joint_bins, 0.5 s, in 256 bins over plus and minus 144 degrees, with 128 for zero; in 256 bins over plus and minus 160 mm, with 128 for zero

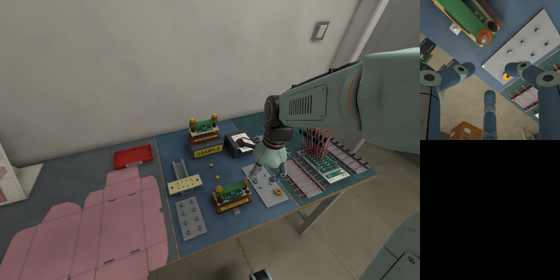R joints 17 -6 121 3 54 55, 324 -100 148, 1 -1 -100, 28 -96 1, 46, tips 0 -31 147, 27 16 147, -26 15 147. Torso joints 153. Base. Camera 61 181 611, 70 -26 -66, -34 -94 0

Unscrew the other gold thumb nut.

111 129 127 124 128 193 83 128 128 128 128 128 128 128 128 128 128 128 128 128
